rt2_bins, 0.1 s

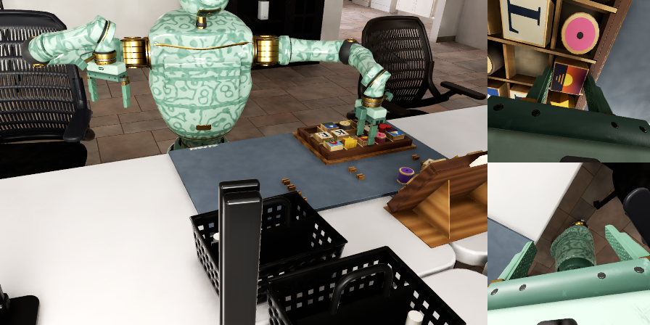R 397 -303 195, 1 -1 -100, -51 -86 0, 110. L 471 531 59, 0 1 -100, 98 21 0, 51. Base. Camera 1687 -102 681, -86 15 -49, 16 99 3

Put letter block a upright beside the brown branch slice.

0 128 128 128 128 128 128 0 128 128 131 128 128 128 137 128 128 128
